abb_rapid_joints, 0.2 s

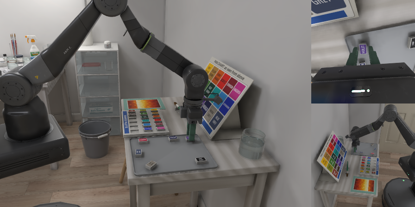R joints 28 56 68 0 57 1, 561 -341 831, 0 0 -100, -49 -87 0, 28. Torso joints 431. Base. Camera 2 -936 1292, 51 77 -39, 83 -55 2
MoveAbsJ [28.1,55.7,67.6,0.2,56.5,1.1], vmax, fine, tool0;
g_MoveTo 28.3;
Set_torso [430.7];
Set_base [0.0,0.0,0.0];

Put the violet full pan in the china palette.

MoveAbsJ [28.1,56.2,67.8,0.2,55.7,1.2], vmax, fine, tool0;
Set_base [-0.2,0.1,0.0];
